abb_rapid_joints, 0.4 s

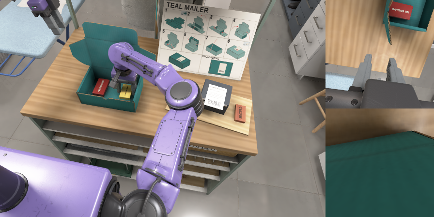R joints 101 15 68 73 -47 -90 79, 567 -45 21, 0 0 -100, 3 -100 0, 57. L joints 114 29 80 54 -22 -124 -18, 621 213 252, 1 -18 -98, -100 -3 0, 30. Torso joints 664. Camera 13 -270 749, 56 6 -83, 18 -98 6
T_ROB_R: MoveAbsJ [101.3,14.6,68.4,73.1,-46.8,-90.5,79.2], vmax, fine, tool0;
T_ROB_R: g_MoveTo 57.5;
T_ROB_L: MoveAbsJ [114.4,28.8,80.5,53.7,-21.8,-123.8,-18.1], vmax, fine, tool0;
T_ROB_L: g_MoveTo 30.5;
Set_torso [663.7];

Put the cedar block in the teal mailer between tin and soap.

T_ROB_R: MoveAbsJ [105.7,15.4,69.8,73.8,-41.9,-95.4,80.9], vmax, fine, tool0;
T_ROB_R: g_MoveTo 56.5;
T_ROB_L: MoveAbsJ [114.5,28.8,80.5,53.7,-21.7,-123.9,-18.0], vmax, fine, tool0;
